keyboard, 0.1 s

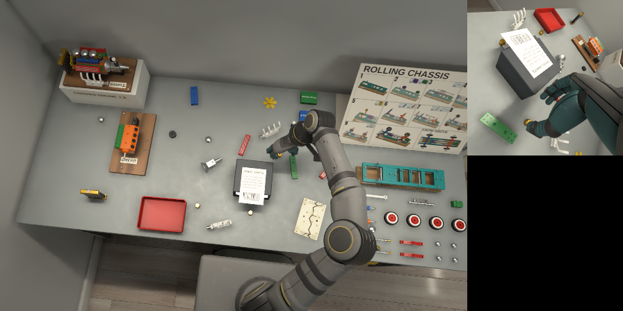R 159 1041 344, 21 98 0, -98 21 -5, 41, tips 12 12 104, 18 66 105, 3 66 105. Base. Camera 1153, 0 95 31, 100 0 0

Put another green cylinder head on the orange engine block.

> d8 f14 s1 j2 x1
